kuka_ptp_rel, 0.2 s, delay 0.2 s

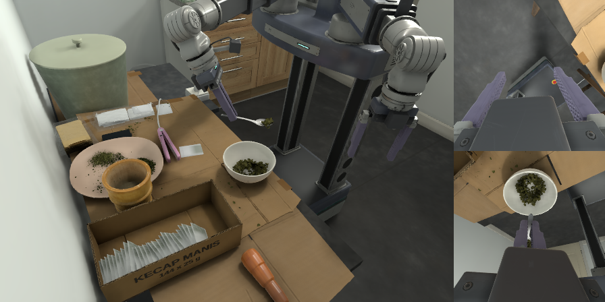R joints -31 114 152 27 -99 72, 534 244 207, -37 31 -88, -63 -77 0, 5. L joints 52 2 21 0 -90 0, 310 506 177, 0 0 -100, 79 -62 0, 80. Torso joints 686. Camera 884 750 608, -42 -63 -65, -85 53 4

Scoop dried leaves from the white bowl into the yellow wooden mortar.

R: PTP_REL {A1 0.93, A2 2.6, A3 2.4, A4 0.11, A5 0.22, A6 0.54}
R: GRIP(5.9)
